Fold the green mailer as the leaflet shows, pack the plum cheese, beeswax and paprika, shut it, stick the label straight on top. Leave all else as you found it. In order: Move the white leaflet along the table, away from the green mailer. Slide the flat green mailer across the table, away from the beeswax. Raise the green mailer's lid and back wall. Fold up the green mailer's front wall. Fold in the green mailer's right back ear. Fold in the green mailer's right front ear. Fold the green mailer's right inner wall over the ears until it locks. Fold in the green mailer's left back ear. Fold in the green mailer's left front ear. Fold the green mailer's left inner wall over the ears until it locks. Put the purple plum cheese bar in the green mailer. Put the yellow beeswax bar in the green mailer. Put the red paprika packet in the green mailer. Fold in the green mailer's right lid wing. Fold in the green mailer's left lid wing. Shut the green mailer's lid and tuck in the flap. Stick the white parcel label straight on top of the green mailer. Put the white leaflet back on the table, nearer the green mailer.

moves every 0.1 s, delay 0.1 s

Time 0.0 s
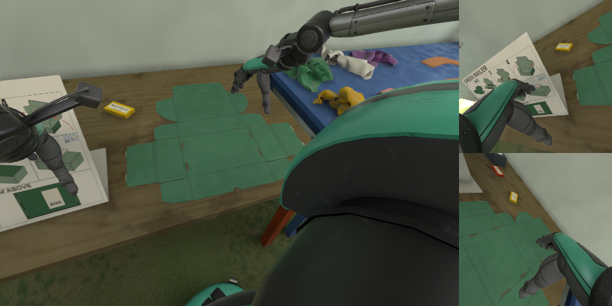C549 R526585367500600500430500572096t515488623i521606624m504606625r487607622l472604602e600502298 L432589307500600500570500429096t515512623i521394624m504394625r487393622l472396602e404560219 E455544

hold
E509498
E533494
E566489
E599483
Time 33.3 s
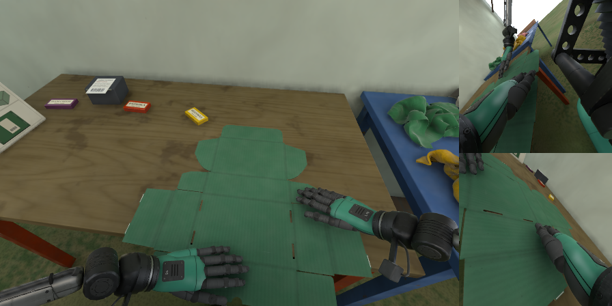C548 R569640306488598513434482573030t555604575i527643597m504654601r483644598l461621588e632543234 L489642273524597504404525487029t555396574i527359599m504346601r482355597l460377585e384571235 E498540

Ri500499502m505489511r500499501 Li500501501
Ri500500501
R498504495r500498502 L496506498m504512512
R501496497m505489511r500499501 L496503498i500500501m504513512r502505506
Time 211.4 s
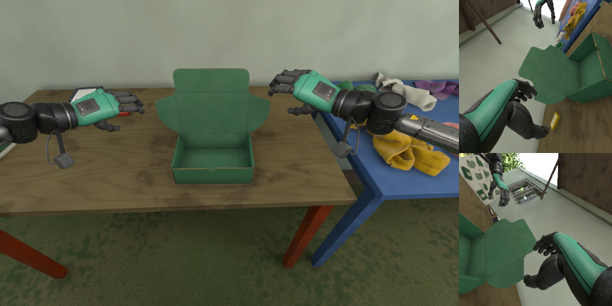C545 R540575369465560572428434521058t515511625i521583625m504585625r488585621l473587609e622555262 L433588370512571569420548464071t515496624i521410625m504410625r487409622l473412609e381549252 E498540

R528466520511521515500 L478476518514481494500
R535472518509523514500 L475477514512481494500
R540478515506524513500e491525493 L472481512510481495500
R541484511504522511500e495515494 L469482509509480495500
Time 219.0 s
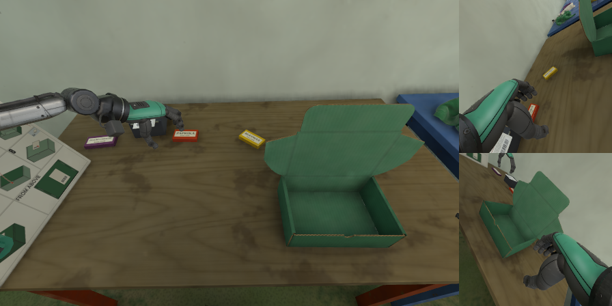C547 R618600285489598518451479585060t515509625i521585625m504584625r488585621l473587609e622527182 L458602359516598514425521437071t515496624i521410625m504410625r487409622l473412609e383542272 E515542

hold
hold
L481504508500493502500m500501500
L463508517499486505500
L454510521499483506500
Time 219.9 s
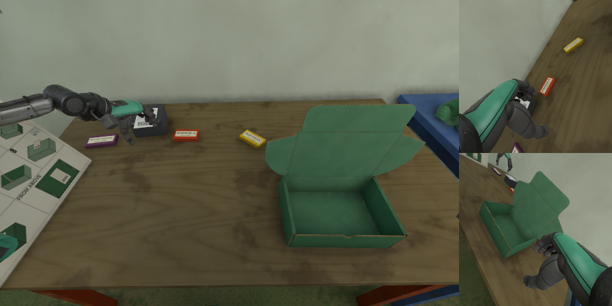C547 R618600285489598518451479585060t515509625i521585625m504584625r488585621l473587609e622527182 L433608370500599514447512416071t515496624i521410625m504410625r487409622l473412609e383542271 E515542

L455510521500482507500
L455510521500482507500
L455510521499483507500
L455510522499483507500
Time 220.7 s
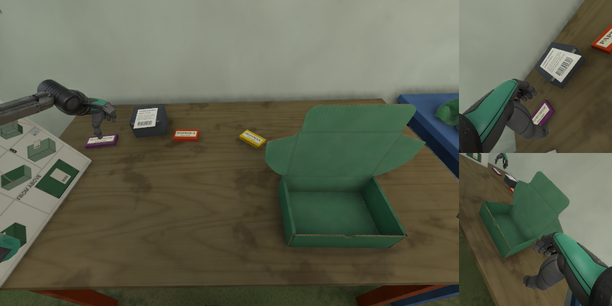C547 R618600285489598518451479585060t515509625i521584625m504584625r488585621l473587609e622527182 L394617388476597505495504400071t515496624i521410625m504410625r487409622l473412609e388548280 E515542

L458508522500484507500
L474506513500490504500
L491502505
hold
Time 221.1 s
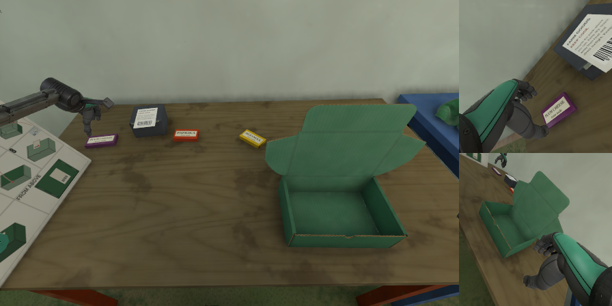C547 R618600285489598518451479585060t515509625i521585625m504584625r488585621l473587609e622527182 L379620395470595498513502401071t515496624i521410625m504410625r487409622l473412609e396552289 E515542

hold
hold
hold
L501500501
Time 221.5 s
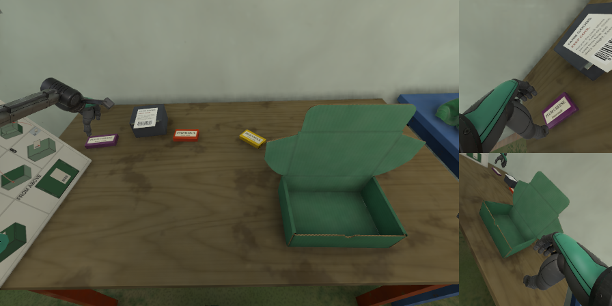C547 R618600285489598518451479585060t515509625i521585625m504584625r488585621l473587609e622527182 L380620395469595499513503401071t515496624i521410625m504410625r487409622l473412609e396552290 E515542

L501500502
hold
L500499500
hold
hold
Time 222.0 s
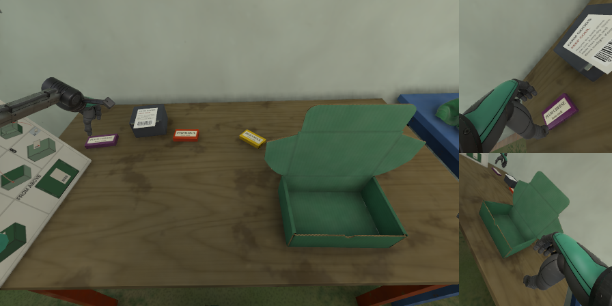C547 R618600285489598518451479585060t515509625i521585625m504584625r488585621l473587609e622527182 L380620395469595499513503401071t515496624i521410625m504410625r487409622l473412609e397553290 E515542

L500517501500500501500
L499534501
L500536501
L500528500500501500500
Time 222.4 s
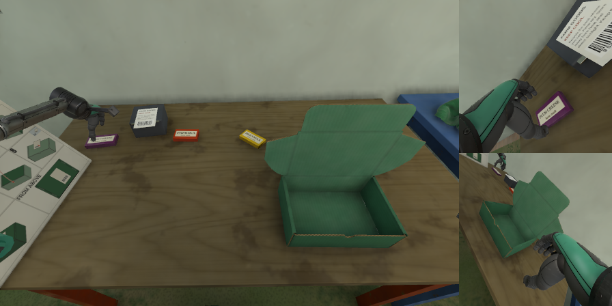C547 R618600285489598518451479585060t515509625i521584625m504584625r488585621l473587609e622527182 L379629396468595499513503401071t515496624i521410625m504410625r487409622l473412609e399555292 E515542

L500521500
L499517500
L500512500
L500508500
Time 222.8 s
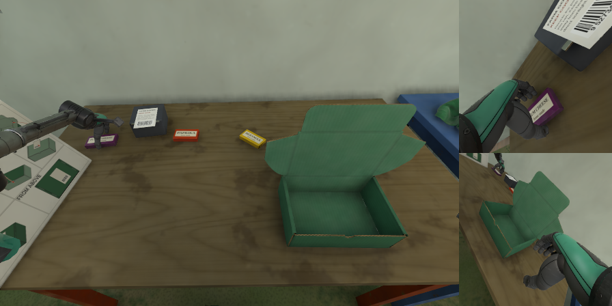C547 R618600285489598518451479585060t515509625i521584625m504584625r488585621l473587609e622527182 L379638396469595499512503401071t515496624i521410625m504410625r487409622l473412609e404560294 E515542

L500504500
Lt500500501
L499503499t501500501
hold
Lt502496500i500504500m500503500r500502500l499500500
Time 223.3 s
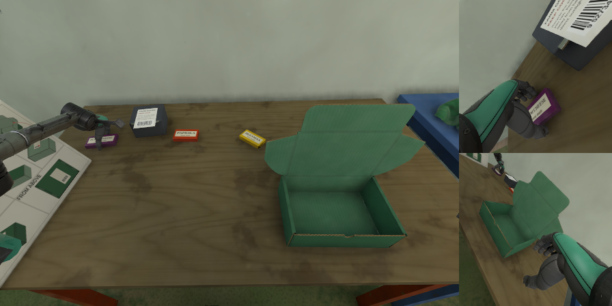C547 R618600285489598518451479585060t515509625i521585625m504584625r488585621l473587609e622527182 L380638396469595499512503401071t514496624i521410625m504410625r487409622l473412609e405561295 E515542

Lt501491500i500510500m500508500r500508500l499506500
Lt501488500i500513500m500512500r500512500l500509500
Lt501488500i500513500m500512500r500512500l500508499
Lt501489500i500512500m500510500r500511500l500507499
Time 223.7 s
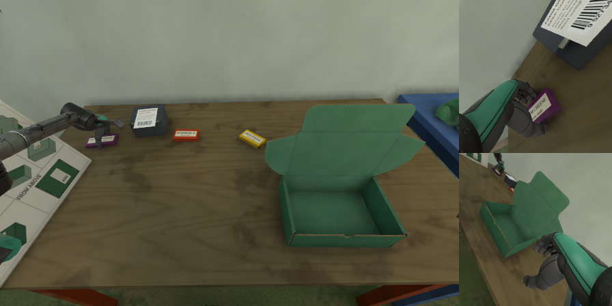C547 R618600285489598518451479585060t515509625i521585625m504584625r488585621l473587609e622527182 L379638396469595499512503401056t513490624i521418625m504420625r488419622l473420610e405561295 E515542

Lt502497500i500501500m500498500r500503500l500501500
Lt502491499i501500500m500499499
Lt502486499i500502500m500500499
Li500503500
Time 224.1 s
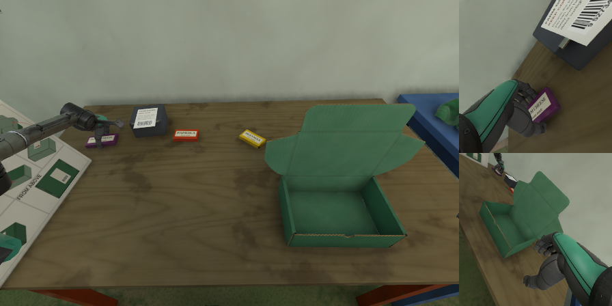C547 R618600285489598518451479585060t515509625i521585625m504584625r488585621l473587609e622527182 L379638396469595499512503401051t514488624i521422625m504421625r487424622l473422610e404561295 E515542

Lt502485498i500508499m500506499r500504500l500503500
Li500509499m500507499r500505500l500504500
Lt502485498r500503499
hold
hold
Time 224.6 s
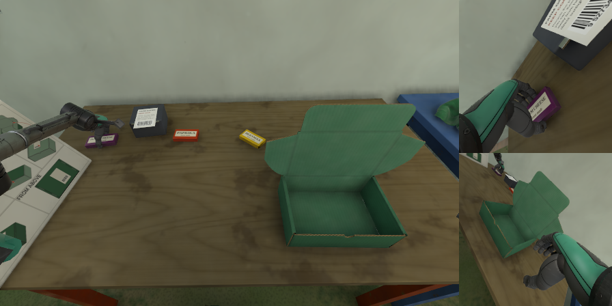C547 R618600285489598518451479585060t515509625i521585625m504584625r488585621l473587609e622527182 L379638396469595500512503401050t514487624i521422625m504422625r487426621l473426610e404561295 E515542

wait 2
L500483500
L501464499
L505458495500501500500
L512467488500503500500
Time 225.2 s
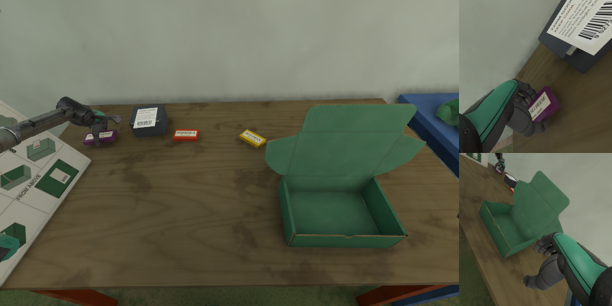C547 R618600285489598518451479585060t515509625i521585625m504584625r488585621l473587609e622527182 L380631396468595499512503401050t515487624i521422625m504422625r487426621l473426610e401558292 E515542

L522474480500507500500t500485498
L531479472500509499500
L536483467499511499500
L539486464499512500500
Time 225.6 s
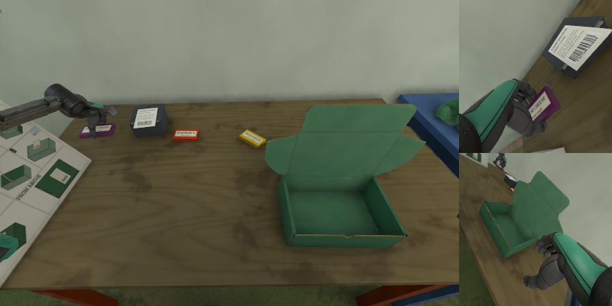C547 R618600285489598518451479585060t515509625i521585625m504584625r488585621l473587609e622527182 L388620388468595502503504400050t515487624i521422625m504422625r487426621l473426610e390550282 E515542

L541489464499512500500
L542491464499512499500
L541492466499513499500t499485498
L541493468499514499500
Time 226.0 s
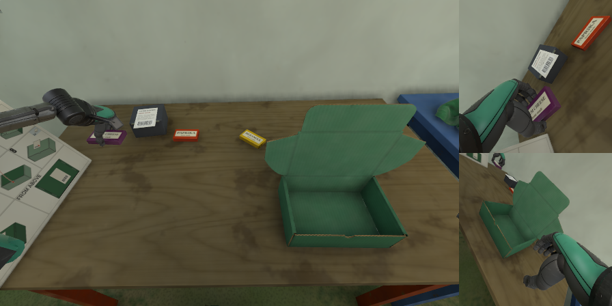C547 R618600285489598518451479585060t515509625i521585625m504584625r488585621l473587609e622527182 L405615373469595508486503401050t515487624i521422625m504422625r487426621l473426610e383543272 E515542

L542494469499514499500
L542494469500515499500
L543494469500517499500
L544495469499518500500
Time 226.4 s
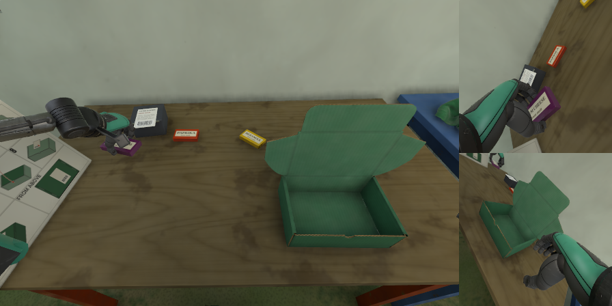C547 R618600285489598518451479585060t515509625i521584625m504584625r488585621l473587609e622527182 L422612360471595514466503406049t514487624i521422625m504422625r487426621l473426610e381539265 E515542

L544495470499519500500
L545495470499520499500
L545496470499521499500
L546496471499521500500
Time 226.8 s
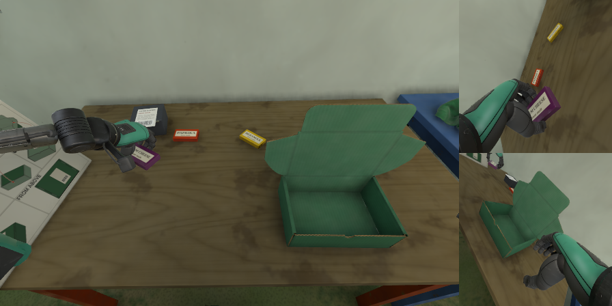C547 R618600285489598518451479585060t515509625i521584625m504584625r488585621l473587609e622527182 L441610347476595521441503419049t514487624i521422625m504422625r487426621l473426610e380537263 E515542

L546496472500520500500
L546496474500520499500
L546497475500519499500
L547498476499518500500
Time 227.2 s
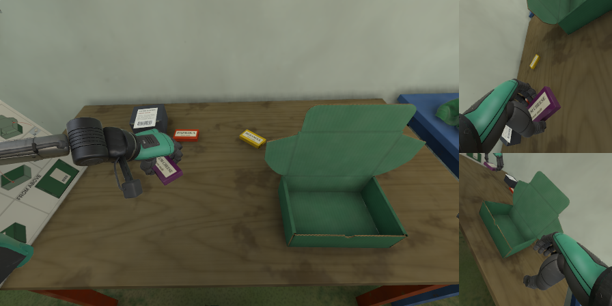C547 R618600285489598518451479585060t515509625i521585625m504584625r488585621l473587609e622527182 L461609336483595527420503440049t514487624i521422625m504422625r487426621l473426610e381539266 E515542

L547498478499517500500e511517524
L547498480500516500500e514516527
L546498482500514500500
L547499482500513499500
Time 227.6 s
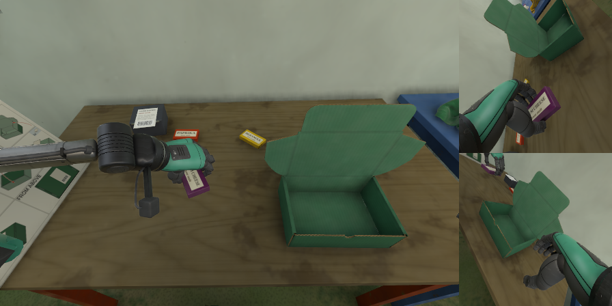C547 R618600285489598518451479585060t515509625i521585625m504584625r488585621l473587609e622527182 L481608326490595530407502462049t514487624i521422625m504422625r487426621l473426610e385546275 E515542

L547500485500511499500
L547500487500509500500
L548500489500509500500e535520533
L549501491500509499500e539517531
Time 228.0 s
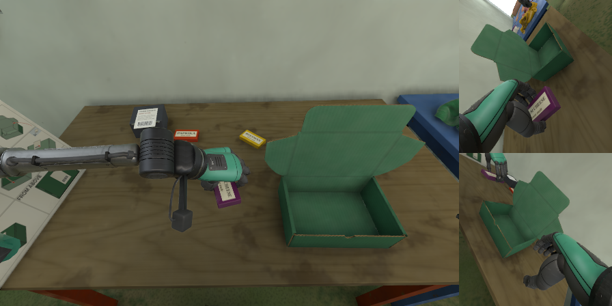C547 R618601285489598518451479585060t515509625i521585625m504584625r488585621l473587609e622527182 L501608320495595531402502478049t514487624i521422625m504422625r487426621l473426610e396556289 E515542

L550502493500508499500
L551502493500507500500
L552503494500507500500
L552503496500507499500
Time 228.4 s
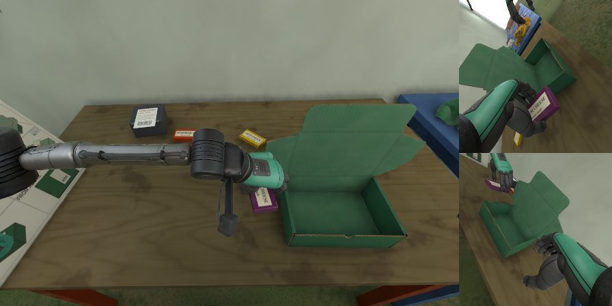C547 R618600285489598518451479585060t515509625i521585625m504584625r488585621l473587609e622527182 L523609316499595531401502490049t514487624i521422625m504422625r487426621l473426610e415563301 E515542

L552504498500506499500
L552505499500505499500e550506512
L553505501500504500500e551503509
L550504502501504500500e548502504
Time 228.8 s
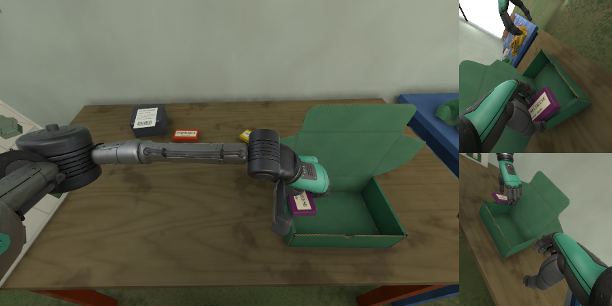C547 R618600285489598518451479585060t515509625i521585625m504584625r488585621l473587609e622527182 L545611315502595530400502499049t514487624i521422625m504422625r487426621l473426610e436567307 E515542

L531502501e529502501
L510501501e508501500
hold
L498499501
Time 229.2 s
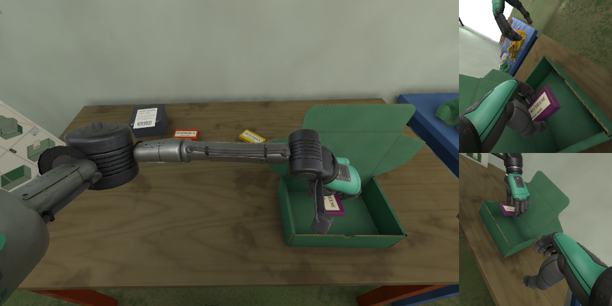C547 R617601285489598518451479585060t515509625i521584625m504584625r488585621l473587609e622527182 L559613315502595531400501503049t514487624i521422625m504422625r487426621l473426610e449568309 E515542

L499499500500500499500
hold
L500509500
L499526501
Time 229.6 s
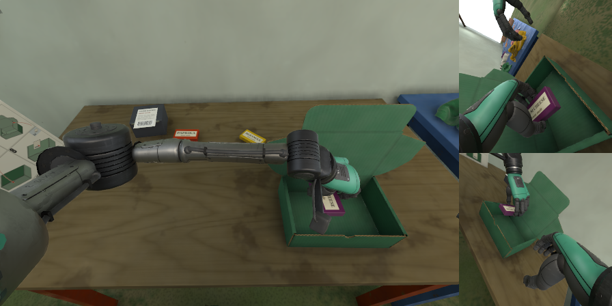C547 R618600285489598518451479585060t515509625i521585625m504584625r488585621l473587609e622527182 L559613316503595531400503503049t514487624i521422625m504422625r487426621l473426610e449568308 E515542

L498536501
L498535501
L498531500
L499526500
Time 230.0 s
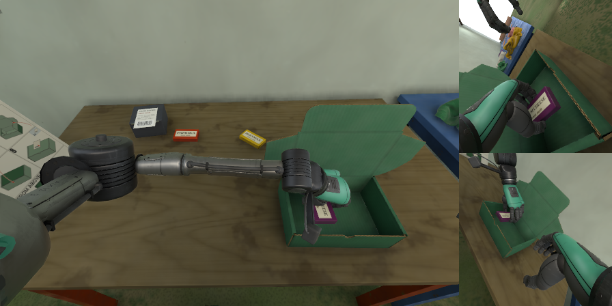C547 R618600285489598518451479585060t515509625i521585625m504584625r488585621l473587609e622527182 L558625316503595531400502503049t513487624i521422625m504422625r487426621l473426610e449574306 E515542

L499522500
L499518500
L499515500
L500511500
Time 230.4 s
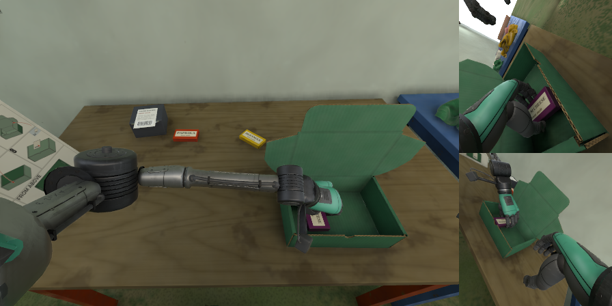C547 R618600285489598518451479585060t515509625i521585625m504584625r488585621l473587609e622527182 L558636316503595531400502502049t513487624i521422625m504422625r487426621l473426610e449578303 E515542

L500507499
hold
hold
hold
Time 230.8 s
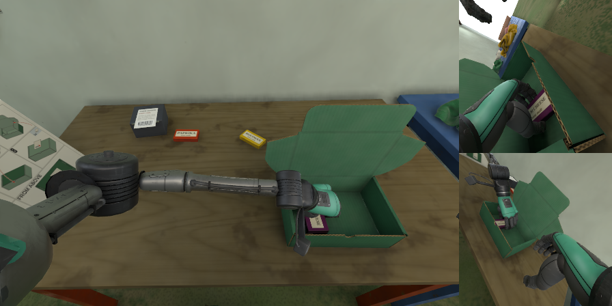C547 R618600285489598518451479585060t515509625i521585625m504584625r488585621l473587609e623527182 L559638316504595532400504503049t513487624i520423625m504422625r487427621l473426610e449579303 E515542

L500500501500500500500
hold
hold
L500500500
L500499500500500500500
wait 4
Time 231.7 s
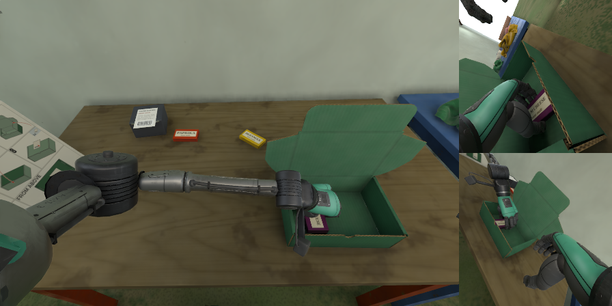C547 R618600285489598518451479585060t515509625i521585625m504584625r488585621l473587609e622527182 L558637316505595532400504502050t513487624i521422625m504422625r487427621l473426610e449579302 E515542

L500500500t500492500i500504500m501503500
Lt501500500i500501500m500501500
Lt500501500i500499500m500499500r500499500l500499500
Lt500501500i500498500m500498500r500498500l500498500
Lt500502500i500497500m500497500r500497500l500497500
Lt500502500i500497500m500497500r500496500l500496500
Lt501504500i500495500m500495500r500491500l500493500
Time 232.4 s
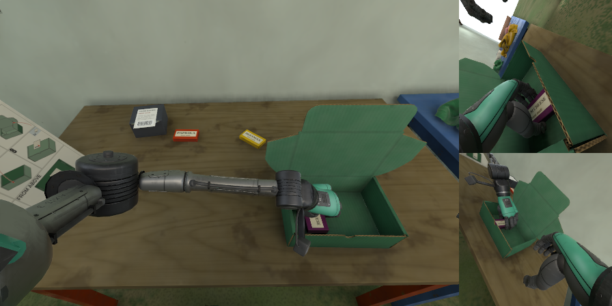C547 R618600285489598518451479585060t515509625i521585625m504584625r488585621l473587609e622527182 L559638316505595532400504503054t513489624i521420625m504420626r487425621l473424610e449579302 E515542

Lr500491501l500491500
Lt502503500l500493500
Lt502502500
Lt502501500l500499500
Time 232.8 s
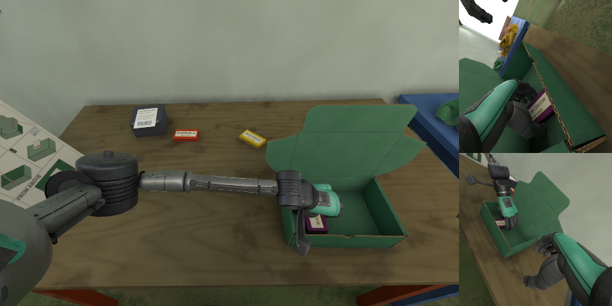C547 R618600285489598518451479585060t515509625i521584625m504584625r488585621l473587609e622527182 L559637316504595532400504503062t514493624i521415625m504415626r487415622l473413610e449579302 E515542

Lt502501500
Lt502500500
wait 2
L499482500499500501500t501503500i500497500m500497499r500497500l500497499
L498463500m500497500
L499450501t500501500
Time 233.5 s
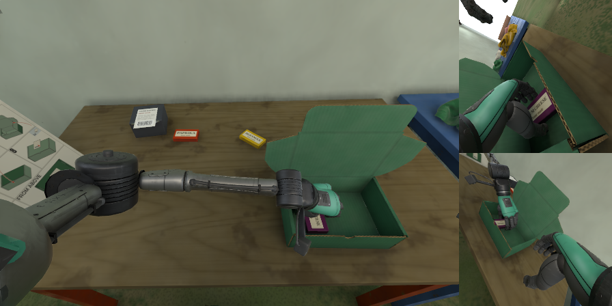C547 R618600285489598518451479585060t515509625i521584625m504584625r488585621l473587609e622527182 L558635316504595531400503502064t516493624i521415625m504415625r487414622l473412609e449578303 E515542

L500449500t499500500m500499500
L498458500t499499500
L493471499
L479483498499497500500e481490503
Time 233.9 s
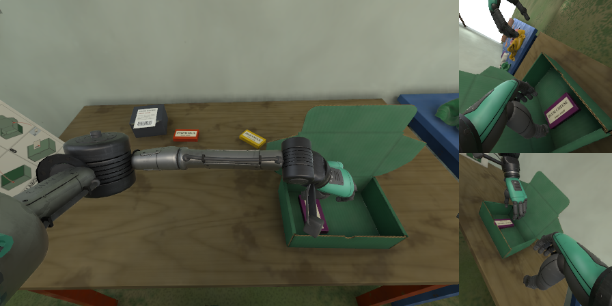C547 R618600285489598518451479585060t515509625i521584625m504584625r488585621l473587609e622527182 L558615316504595531400503503067t515495624i521413625m504412625r487412622l473410609e448571307 E515542

L465490496499495500500
L453494496499493500500
L447495495498492500500
L445496496498492500500
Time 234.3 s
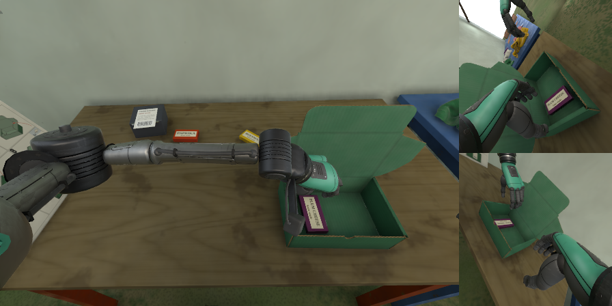C547 R618601285489598518451479585060t515509625i521585625m504584625r488585621l473587609e622527182 L544610315502595531400503496067t515494624i521413625m504412625r487412622l473410609e435568307 E515542

L445497498498492500500
L445498500498491500500
L446498503498490500500
L449499508498489500500
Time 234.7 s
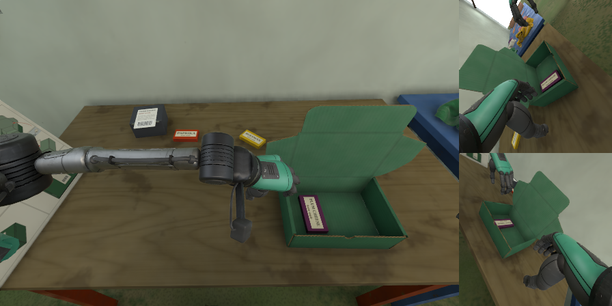C547 R618601285489598518451479585060t515509625i521585625m504584625r488585621l473587609e622527182 L521608314499596528401504484067t515494624i521413625m504412625r487412622l473410609e413565299 E515542

L454499514498488501500
L466500522498489500500e477483484
L479501530499489500500e490489494
L488502540499489500500
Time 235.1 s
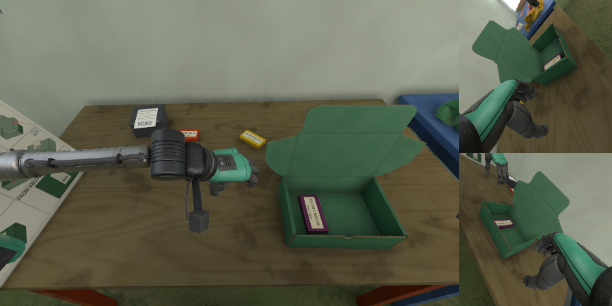C547 R618600285489598518451479585060t515509625i521585625m504584625r488585621l473587609e623527182 L502608320496597525405504468067t515494624i521413625m504412625r487412622l473410609e397557289 E515542

L494502548498489500500
L498504553498489500500
L501505554499489500500
L504505555499490499500
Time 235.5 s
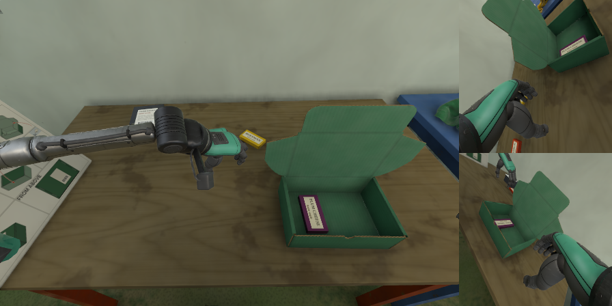C547 R618600285489598518451479585060t515509625i521585625m504584625r488585621l473587609e622527182 L499609339492597521412503453067t515494624i521413625m504412625r487412622l473410609e400558292 E515542

L507506554499490499500e527506520
L511506552500490500500e531505521
L514507550500490500500
L518508546500490499500
